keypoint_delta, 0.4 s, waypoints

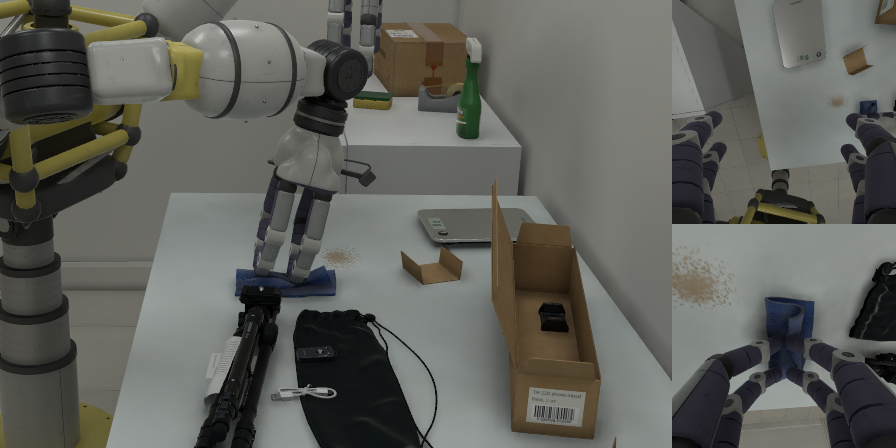R -73 688 1658, -24 96 -12, 13 -9 -99, 5, tips 29 -15 234, 29 16 234, -29 16 235, -29 -16 234. L 48 401 2025, 0 100 0, -9 0 -100, 202, tips 29 117 235, 29 -117 235, -29 -117 235, -29 117 235. Camera 724, 1 35 94, 100 -3 0

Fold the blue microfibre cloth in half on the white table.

R501503496498501516502498483t501490501i500508501m500505500r500494500 L500500500
